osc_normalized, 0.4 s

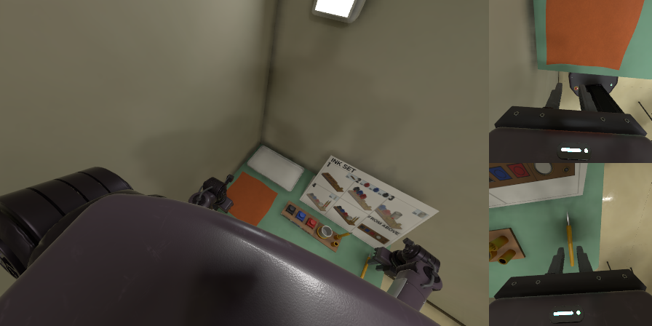R 341 -478 60, -11 2 -99, -25 -97 0, 24. L 269 213 141, 0 0 -100, -20 -98 0, 32. Base. Camera 114 28 880, 47 22 -85, 42 -91 0

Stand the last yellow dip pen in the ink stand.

[0.018, -0.006, -0.198, 0.084, 0.325, -0.008, 0.56, 0.000, 0.000, 0.000, 0.000, 0.000, 0.000, 0.42, 0.000, 0.000, 0.000]
